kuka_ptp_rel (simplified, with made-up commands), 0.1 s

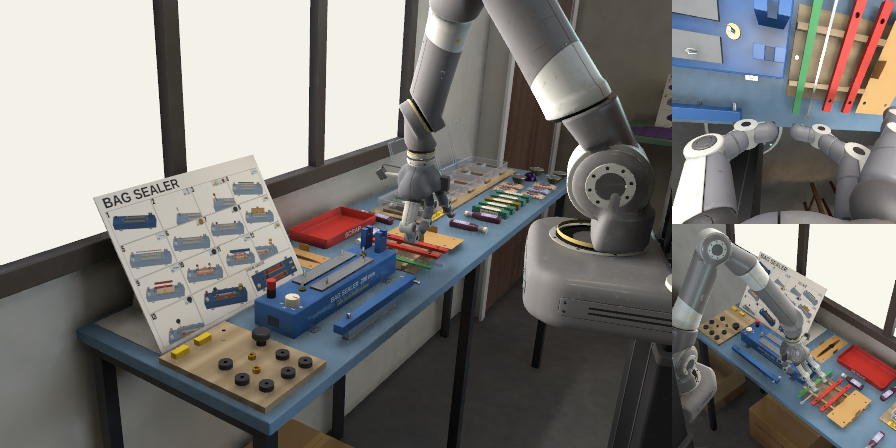R joints 3 30 -40 125 15 36 34, 391 -298 94, -3 -12 -99, -21 -97 12, 15, tips 0 -20 158, 30 125 157, 0 18 160, -30 123 159. Torso joints 770. Base. Camera 196 1032 595, 27 -90 -34, -96 -29 3

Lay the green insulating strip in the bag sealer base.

PTP_REL {A1 1.15, A2 0.67, A3 0.02, A4 -0.29, A5 0.71, A6 -0.22, A7 0.08}
GRIP(14.6)
